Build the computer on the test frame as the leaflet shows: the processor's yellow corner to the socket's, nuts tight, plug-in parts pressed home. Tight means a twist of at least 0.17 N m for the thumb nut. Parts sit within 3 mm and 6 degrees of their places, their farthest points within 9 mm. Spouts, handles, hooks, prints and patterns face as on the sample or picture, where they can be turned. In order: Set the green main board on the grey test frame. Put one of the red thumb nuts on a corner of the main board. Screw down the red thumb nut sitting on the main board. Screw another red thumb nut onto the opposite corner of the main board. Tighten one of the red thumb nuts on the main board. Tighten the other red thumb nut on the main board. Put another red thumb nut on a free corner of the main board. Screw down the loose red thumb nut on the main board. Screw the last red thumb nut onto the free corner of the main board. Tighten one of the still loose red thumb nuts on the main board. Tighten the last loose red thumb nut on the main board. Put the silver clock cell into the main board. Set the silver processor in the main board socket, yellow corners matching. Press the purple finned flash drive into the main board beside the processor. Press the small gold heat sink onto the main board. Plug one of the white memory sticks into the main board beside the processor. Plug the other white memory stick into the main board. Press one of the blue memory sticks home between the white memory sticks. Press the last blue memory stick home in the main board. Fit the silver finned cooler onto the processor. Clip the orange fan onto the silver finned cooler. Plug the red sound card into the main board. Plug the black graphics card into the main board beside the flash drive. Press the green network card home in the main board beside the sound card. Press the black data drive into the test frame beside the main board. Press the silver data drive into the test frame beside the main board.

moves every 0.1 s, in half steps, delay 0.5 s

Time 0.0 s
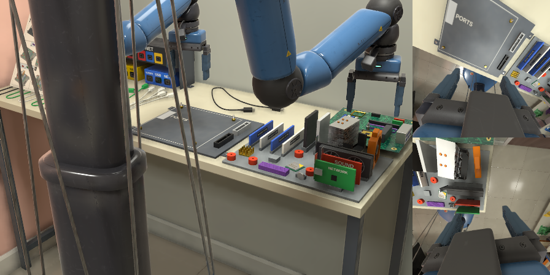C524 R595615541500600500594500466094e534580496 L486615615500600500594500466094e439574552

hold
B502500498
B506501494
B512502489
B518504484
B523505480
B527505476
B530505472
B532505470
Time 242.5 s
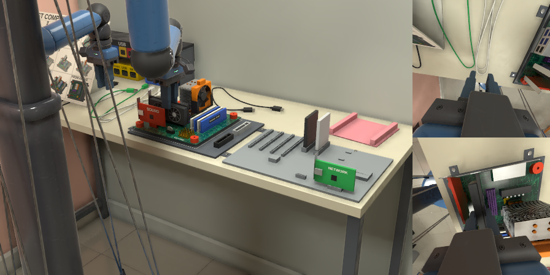C524 R469644633497600502557500582022e468582552 L416638662500600500582500442026e373581595

hold
R501526498493500500500
R502514501492500502500
R501508503492500502500
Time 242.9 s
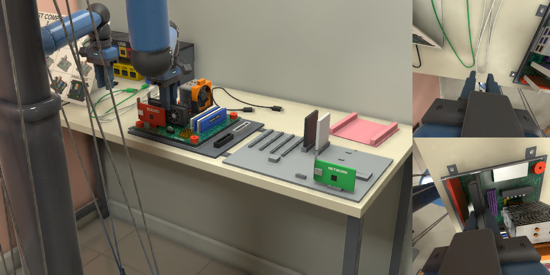C524 R469645633500600501557499582022e468581553 L416637662500600500582500442026e373581595

R501504503
hold
R499504502498500499500
hold
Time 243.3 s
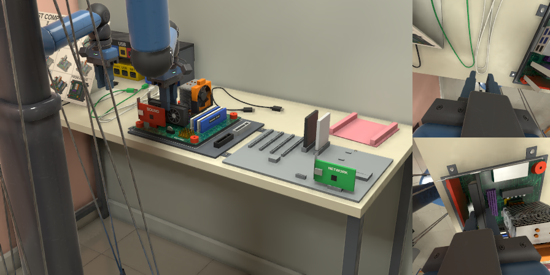C524 R469645633498600500557501582022e468582554 L416638662500600500582500442026e373581595

hold
R499500502500500500500
hold
hold
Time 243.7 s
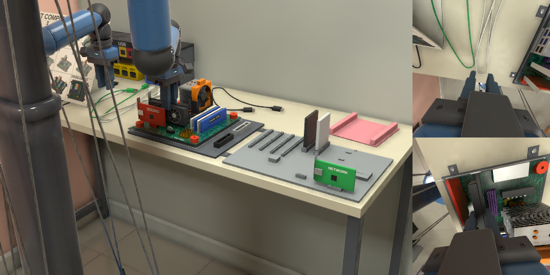C524 R469645633497600498557504582022e468581555 L416637662500600500582500442026e373581596

hold
R500498500
hold
hold
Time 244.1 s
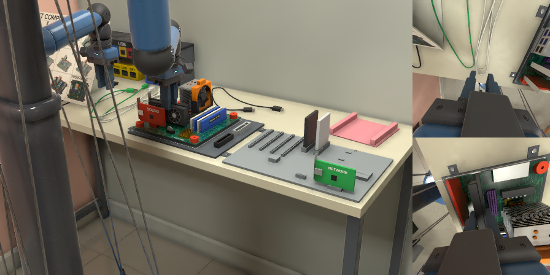C524 R469645633497600498557504582022e468581555 L416637662500600500582500442026e373581595

hold
R500498500500500500510
R500500500
hold
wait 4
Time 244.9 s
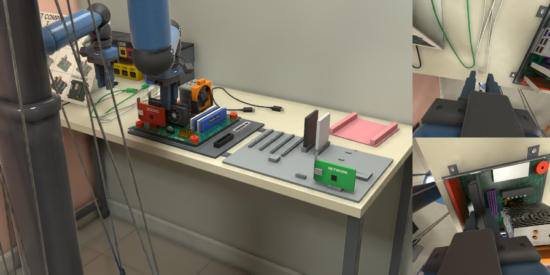C524 R469645633497600498557504582022e468581555 L416637662500600500582500442026e373581595

R500490500498500499500
R500476500
R509462492
R523452476
R548462454
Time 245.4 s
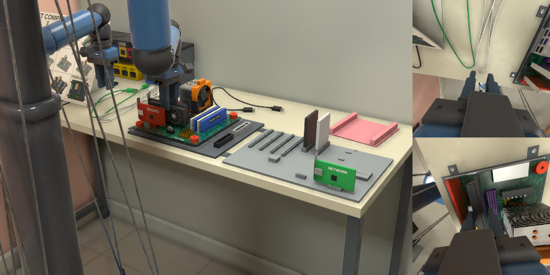C524 R469645634497600498557504582032e468581555 L416638662500600500582500442026e373581595

R573484429501500498500
R587498416
R592502412
R593502410
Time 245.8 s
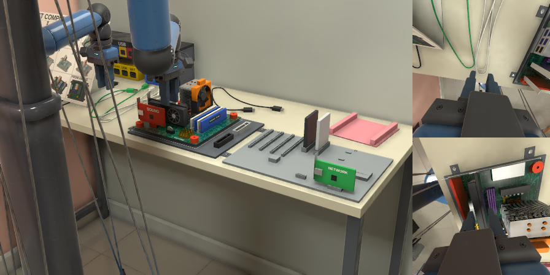C524 R471639632497600497557504582032e468582553 L416638663500600500582500442026e373581595

R592502412
R594502413499500497500
R594500413
R592502412
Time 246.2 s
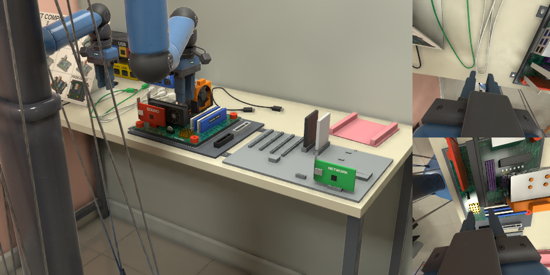C524 R487635617497600498557503582032e466582540 L416638662500600500582500442026e373581595

R593502410499498497500
R595502411
R595502411499500497500
R593502410
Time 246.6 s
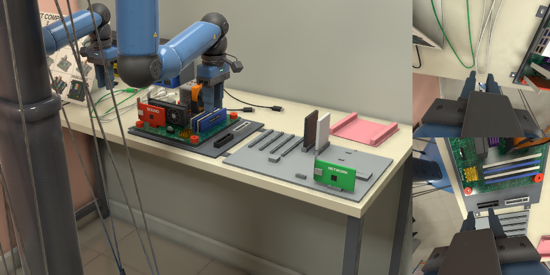C524 R508635597497600498557503582032e460581535 L416638662500600500582500442026e373581595

R595500411
R595500411499500497500
R595500411
R595500411
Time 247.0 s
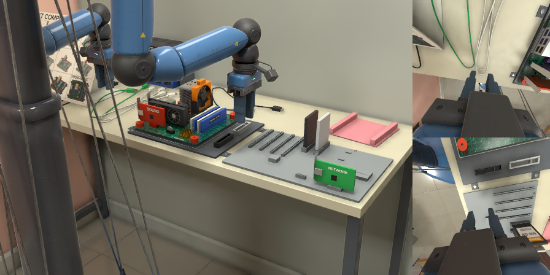C524 R528635578498600499557502582032e460582540 L416638662500600500582500442026e373581595

R595500411
R590502416
R581504424
R561514443499500497500
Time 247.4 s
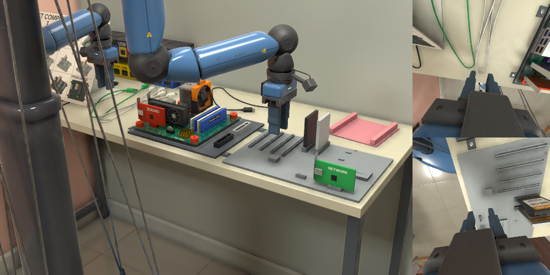C524 R549635558499600500557501582032e473582545 L416638662500600500582500442026e373581595

R538530466
R519532483
R506518494
R500508500
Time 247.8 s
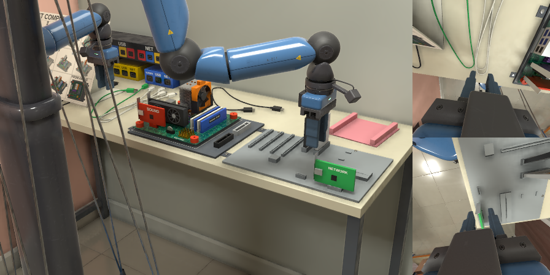C524 R568636540499600500557501582032e491579543 L416638662500600500582500442026e373581595

R499504502500500500500
R500500500
hold
hold
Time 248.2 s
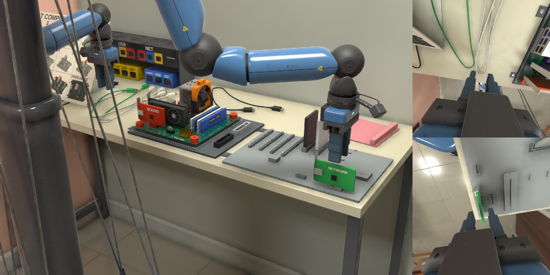C524 R576641533500600500557500582032e497577541 L416638662500600500582500442026e373581595

hold
R498508499500500500484
R497516501
R497516501501502498500
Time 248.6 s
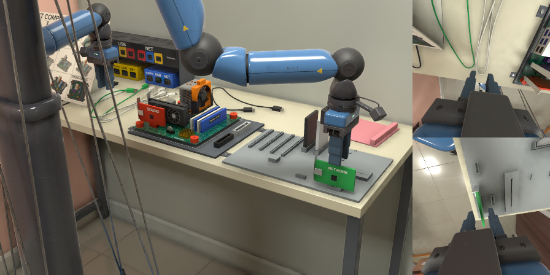C524 R576642533500600500557500582032e497577541 L416638662500600500582500442026e373581595

R498514499
hold
R502502501
hold
hold
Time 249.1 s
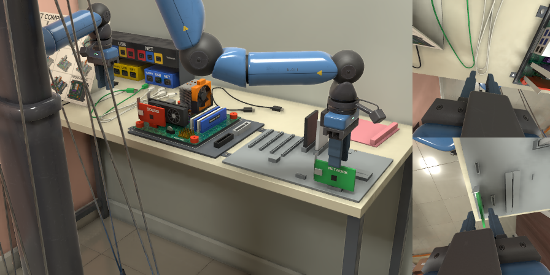C524 R575644533500600500557500582031e496577541 L416638662500600500582500442026e373581595

hold
hold
R498498499500500500484
hold
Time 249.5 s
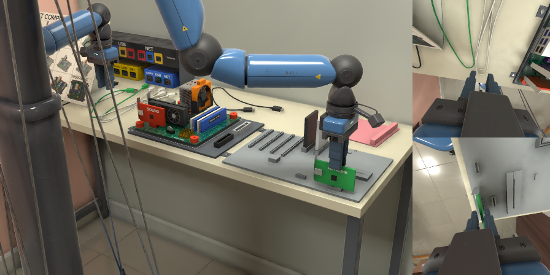C524 R575646533500600500558500582016e496577541 L416638662500600500582500442026e373581595

R500500500
hold
hold
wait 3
R500490500
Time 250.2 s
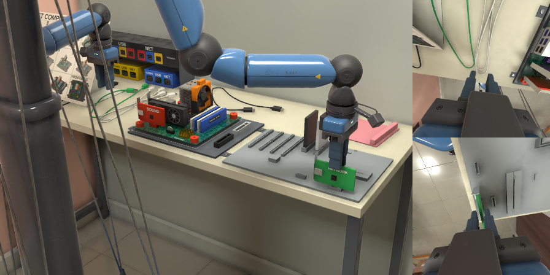C524 R575646533500600500558500582014e496577541 L416638662500600500582500442026e373581595

R500474500
R489460507
R471450522
R450456543
R426474564
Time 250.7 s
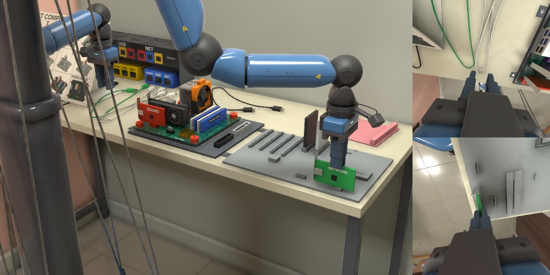C524 R575645533500600500558500582005e496577541 L416638662500600500582500442026e373581595

R410484575
R408488579
R407488581
R406488580
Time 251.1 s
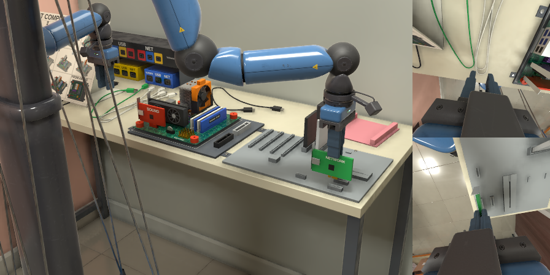C524 R571636536501600500558500581004e489579543 L416637662500600500582500442026e373581595

R407490578
R408490579
R407488581
R405488581501498503500
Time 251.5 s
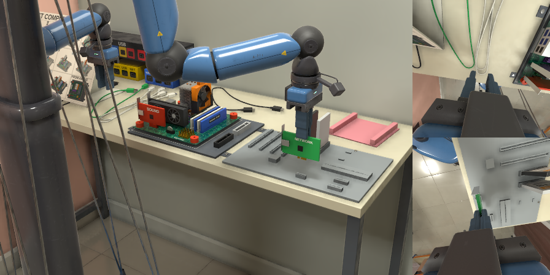C524 R552632553501600499558500582004e470582544 L416638662500600500582500442026e373581596

R405488581
R407490581
R408490579
R407488581
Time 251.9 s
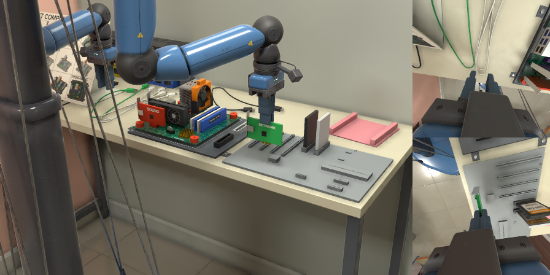C524 R531630570501600499558500582004e457581539 L416638662500600500582500442026e373581595

R406488582
R406488582
R406488582
R406488582
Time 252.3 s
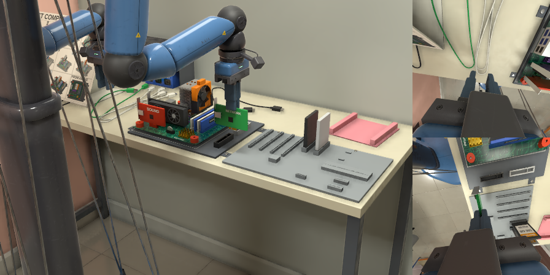C524 R511627588501600499557500582004e456580531 L416638662500600500582500442026e373581595

R406488582
R407488581
R413500575
R425520566
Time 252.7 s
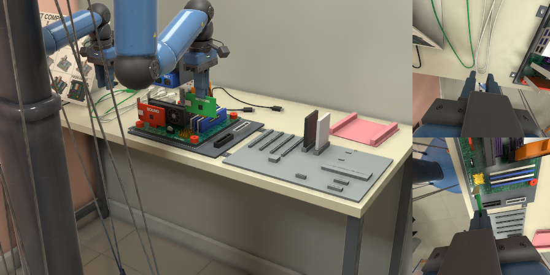C524 R490624606501600499557500582004e464581533 L416638662500600500582500442026e373581595

R444540549
R467552529
R484556516
R494552506
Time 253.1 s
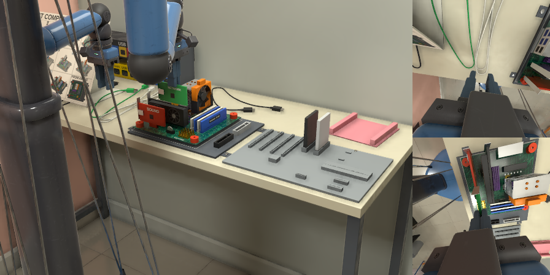C524 R470622623501600499557500582004e468582547 L416638662500600500582500442026e373581595

R497538501502500501500
R498520499
R499508502
hold
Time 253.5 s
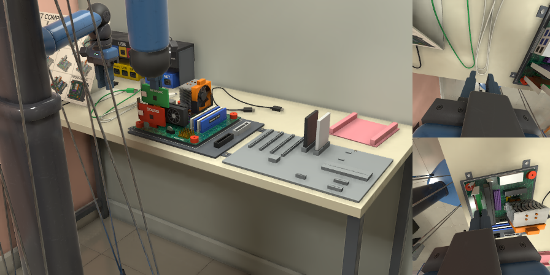C524 R459631632500600499557500582004e467582553 L416638663500600500582500442026e373581595

hold
hold
hold
hold
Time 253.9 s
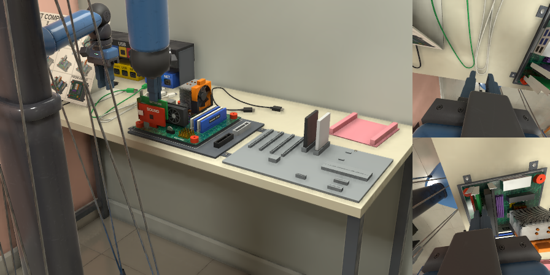C524 R459638632500600500557500582004e467582553 L416638662500600500582500442026e373581595

R504502498504500505500
R506504497507502511500
R506506497507502511500
R505506499507500508500
R503508499
R500510500502500501500
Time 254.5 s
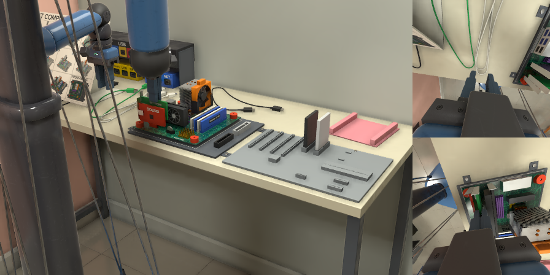C524 R459639633499600500557500582004e467582552 L416638662500600500582500442026e373581595

R504508498
R507504495
R505506496496500495500
R501508498493500489500
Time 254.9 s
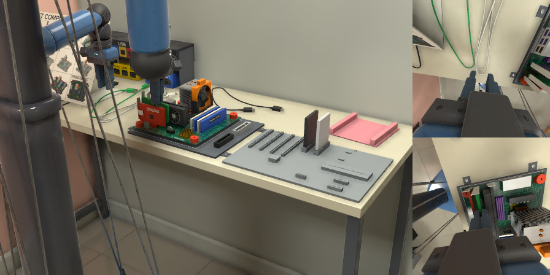C524 R460640632492600505558500582004e468582549 L416638662500600500582500442026e373581595

R498514499492500486500
R498516499491500488500
R498510499493500492500
R497504501
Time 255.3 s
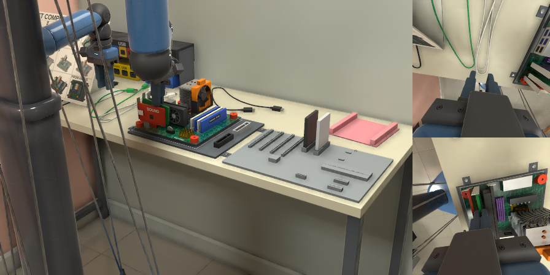C524 R460641632491599506558500582004e468582549 L416638662500600500582500442026e373581595

R500502500497500498500
hold
hold
hold
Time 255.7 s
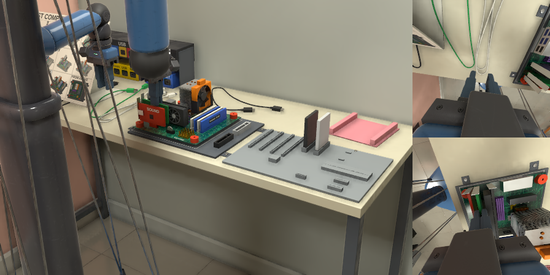C524 R459641632498600502558499582004e467582552 L416637662500600500582500442026e373581595

R501502498500500500510
R500502500498500499507
hold
hold
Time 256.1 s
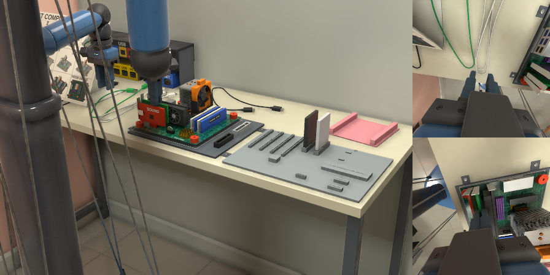C524 R459641633499600500557500582004e467582553 L416638662500600500582500442026e373581596

hold
hold
R499494497
R501486498
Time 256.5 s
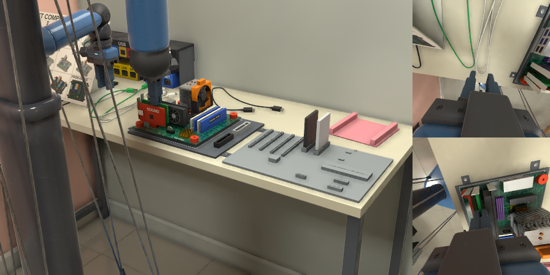C524 R459641633500600500557500582011e467582553 L416638662500600500582500442026e373581595

R500486500
R500492500
hold
hold
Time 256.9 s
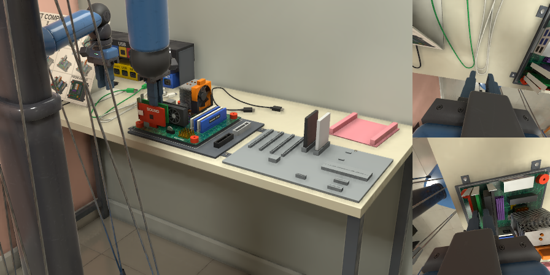C524 R459641633500600500558500582011e467582553 L416638662500600500582500442026e373581595

R500500500500500500488
hold
hold
hold
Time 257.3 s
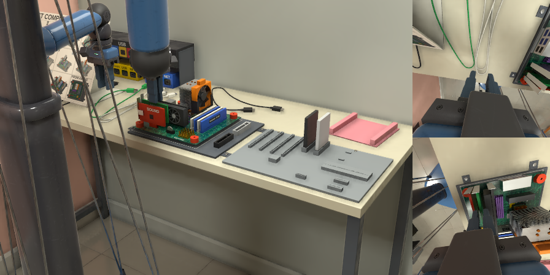C524 R459639632500600500558500582011e467582553 L416638662500600500582500442026e373581595

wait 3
R500504500
R499508502
R498516499
R499522497
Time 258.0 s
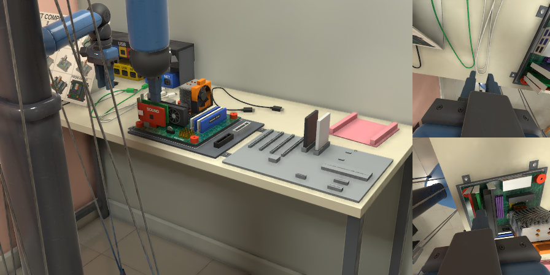C524 R459639633500600500558500582000e467582553 L416638662500600500582500442026e373581595

R500532496
R500540496
R500538496
R500532496499500502500
R499526497
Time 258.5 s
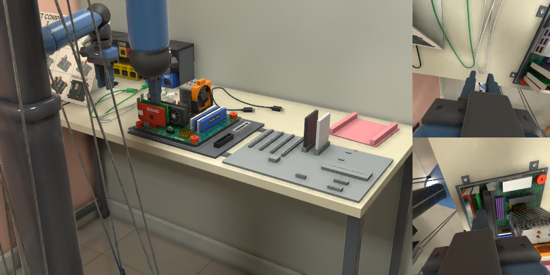C524 R459640633500600500558500582000e467581553 L416637662500600500582500442026e373581596

R499518497
R500508500
R500498500
hold
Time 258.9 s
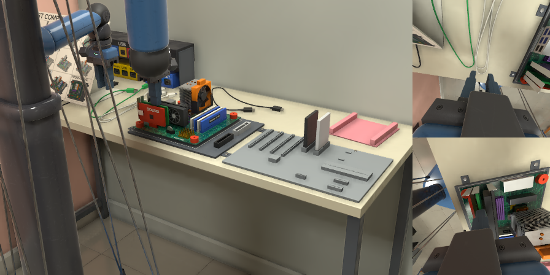C524 R459642633501600501558499582000e467581553 L416637662500600500582500442026e373581595

R498498499
hold
hold
R502484501500500500540
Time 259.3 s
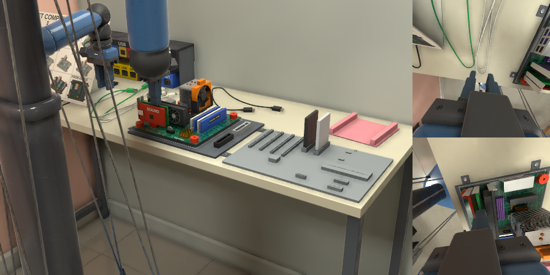C524 R459642633500600500558500582000e467582553 L416638662500600500582500442026e373581595

R504466500500500500540
R517448494500500500540
R538438485500500500540
R568452474500500500540
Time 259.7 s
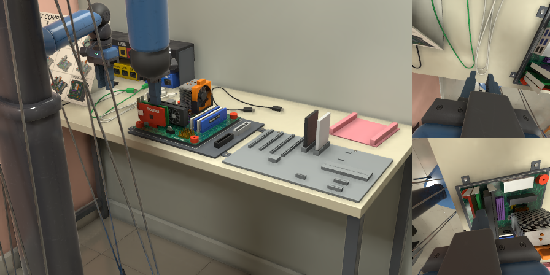C524 R459641633500600500558500582000e467582553 L416637662500600500582500442026e373581596

R593474466500500500540
R606488460498500499540
R612494458498500499536
R612496458
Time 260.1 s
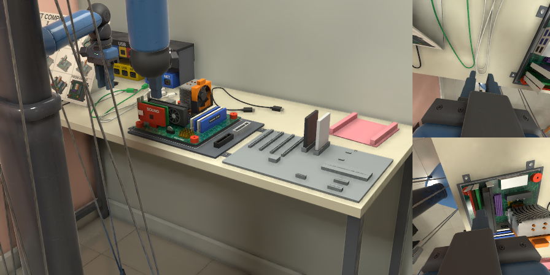C524 R462632632500600501558500582009e467582551 L416638663500600500582500442026e373581595

R611496460
R611496460
R613496459499500497500
R613496459
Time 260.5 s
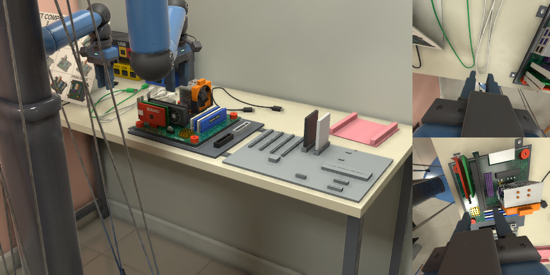C524 R483626624499600500558500582066e468582546 L416637662500600500582500442026e373581595

R613498459
R613498459
R613496459
R613494459
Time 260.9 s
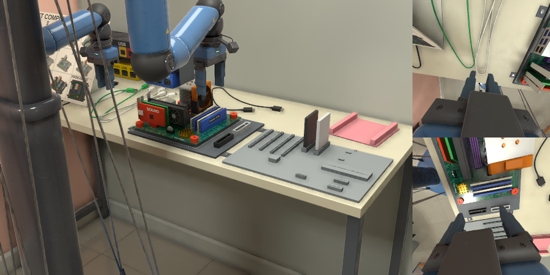C524 R507625615499600500558500582081e470582547 L416638662500600500582500442026e373581595

R613496459
R612496458
R608498461
R595512467
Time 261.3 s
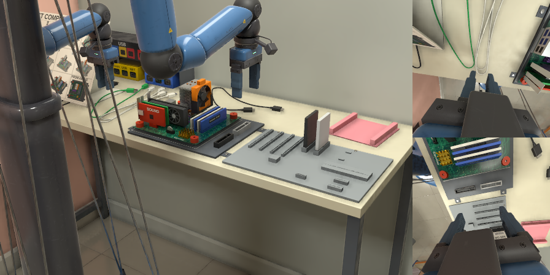C524 R532625606499600501558500582081e477581552 L416638662500600500582500442026e373581595

R573530473
R544540484
R519542495
R505528499
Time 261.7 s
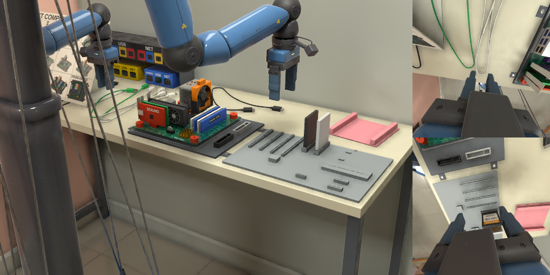C524 R556624597499600501558500582081e491578557 L416638662500600500582500442026e373581595

R500512500
hold
R500502500
hold
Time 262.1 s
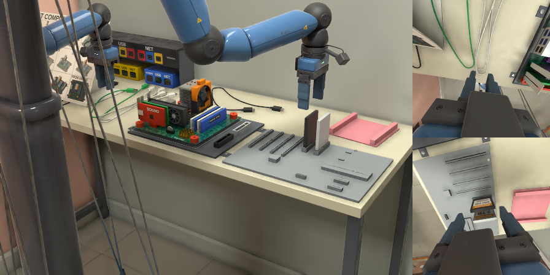C524 R570631592499600500558500582081e498576558 L416638662500600500582500442026e373581595

hold
hold
R499516502501494498500
R498532503501490498500
